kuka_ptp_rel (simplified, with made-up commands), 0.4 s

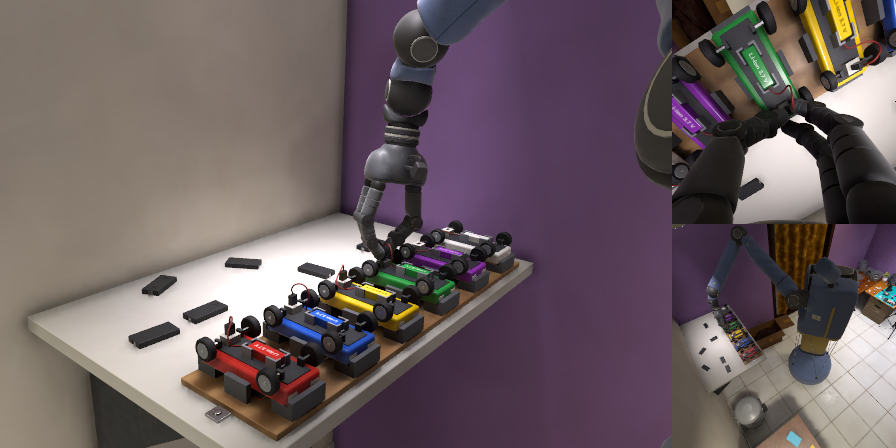R joints 24 134 -73 114 -32 29 74, 233 -839 887, 11 13 -99, 95 27 14, 0, tips 0 -5 175, 15 17 180, -15 6 176. Torso joints 589. Base. Camera 356 109 1231, -4 -95 -31, -100 3 3

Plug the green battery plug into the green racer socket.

PTP_REL {A1 -3.57, A2 0.79, A3 4.14, A4 2.53, A5 -2.71, A6 -4.95, A7 0.46}
GRIP(0.7)
SET_thumb({thumb_x 0.0, thumb_y -8.9, thumb_z 0.6})
SET_index({index_x 0.0, index_y 7.4, index_z 1.5})
SET_middle({middle_x 0.0, middle_y 7.7, middle_z 0.9})
